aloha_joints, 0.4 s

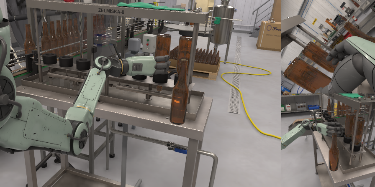R joints -55 46 72 -72 -59 147, 707 560 234, 80 60 0, 60 -80 0, 81, tips 20 6 149, 28 106 150, 5 106 150, -16 106 145. Torso joints 577. Camera 158 -426 498, 41 84 -36, 91 -42 6
[-0.953, 0.804, 1.252, -1.250, -1.035, 2.570, 0.70, 0.020, 0.006, 0.149, 0.028, 0.106, 0.150, 0.005, 0.106, 0.150, -0.016, 0.106, 0.145, 0.577]

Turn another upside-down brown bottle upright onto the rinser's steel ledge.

[-0.944, 0.848, 1.159, -1.273, -1.013, 2.621, 0.70, 0.020, 0.007, 0.149, 0.028, 0.106, 0.150, 0.005, 0.106, 0.150, -0.016, 0.106, 0.145, 0.577]
